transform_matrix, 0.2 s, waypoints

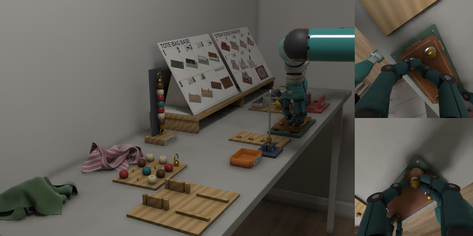R 433 -189 43, 10 8 -99, -82 -56 -13, 27, tips 0 -23 146, 12 22 147, -12 22 147. L 414 -42 44, -1 0 -100, 69 -73 -1, 0, tips 0 11 143, 12 6 139, -12 -14 146. Base. Camera 273 1489 484, 34 -90 -27, -94 -35 -3
right matrix: 0.567 -0.817 0.103 0.433 -0.823 -0.562 0.078 -0.189 -0.005 -0.129 -0.992 0.043; gripper: 0.027; thumb: 0.000 -0.023 0.146; index: 0.012 0.022 0.147; middle: -0.012 0.022 0.147
left matrix: 0.728 0.685 -0.008 0.414 0.685 -0.728 0.000 -0.042 -0.006 -0.005 -1.000 0.044; gripper: 0.000; thumb: 0.000 0.011 0.143; index: 0.012 0.006 0.139; middle: -0.012 -0.014 0.146
base: 0.000 0.000 0.000

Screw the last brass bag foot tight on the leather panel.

right matrix: 0.564 -0.819 0.102 0.433 -0.826 -0.558 0.080 -0.189 -0.008 -0.130 -0.992 0.038; gripper: 0.030; index: 0.012 0.025 0.148; middle: -0.012 0.023 0.147
left matrix: 0.728 0.685 -0.009 0.414 0.685 -0.728 0.002 -0.040 -0.005 -0.007 -1.000 0.043; gripper: 0.004; thumb: 0.000 0.013 0.143; index: 0.012 0.001 0.139; middle: -0.012 -0.018 0.146
base: 0.000 0.000 -0.001
